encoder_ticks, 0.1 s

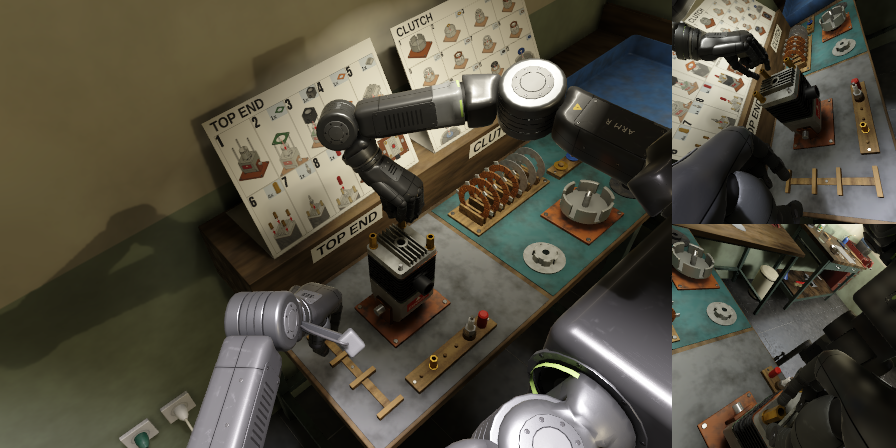R joints 99 -3 -110 49 124 -115 -156, 462 -33 1083, 0 0 -100, -89 -46 0, 10, tips 15 29 124, 15 65 125, 6 44 74, -10 41 66, -21 39 60. L joints 103 81 -101 129 102 -54 -15, 339 237 1092, 0 0 -100, -50 87 0, 13, tips 15 -27 124, 15 -67 126, 7 -43 74, -10 -40 66, -21 -39 60. Torso joints 392. Base. Camera -42 435 1787, 58 -37 -72, -62 -78 -10
3176,2014,801,2603,3463,737,270,10,15,29,124,15,65,125,6,44,74,-10,41,66,-21,39,60,3217,2968,903,3512,3210,1430,1873,13,15,-27,124,15,-67,126,7,-43,74,-10,-40,66,-21,-39,60,392,0,0,2048

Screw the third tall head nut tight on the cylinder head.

3183,2007,785,2610,3463,739,239,7,15,33,124,15,62,125,6,44,75,-10,40,65,-21,39,60,3216,2969,902,3513,3210,1430,1872,13,15,-28,124,15,-66,126,7,-43,75,-10,-40,66,-21,-39,60,393,0,0,2048
